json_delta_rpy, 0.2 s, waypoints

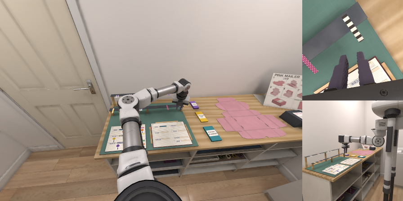R 807 -257 947, 12 -7 -99, -37 -93 2, 17. Base. Camera 256 -6 1480, 78 -5 -63, -7 -100 0

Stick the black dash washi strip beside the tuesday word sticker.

{"arm": {"position": {"x": 30.5, "y": -31.1, "z": 2.1}, "rotation": {"roll": -0.5, "pitch": -3.3, "yaw": 22.0}}, "base": {"forward": -0.1, "left": -0.2, "turn_left": 0.0}}
